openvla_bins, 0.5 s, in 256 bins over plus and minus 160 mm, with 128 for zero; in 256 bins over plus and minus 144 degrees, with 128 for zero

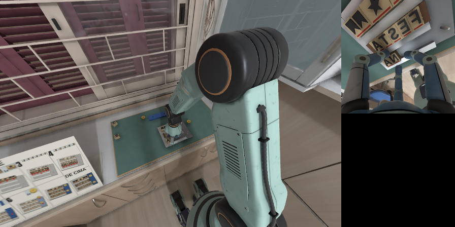R 14 152 706, -1 67 74, 78 47 -41, 38, tips 0 -30 147, 20 11 146, -23 15 147. Base. Camera 685, 0 -66 -75

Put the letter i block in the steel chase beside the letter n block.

149 60 145 128 124 123 76 128 128 128 129 128 128 128 128 128 128 128 128
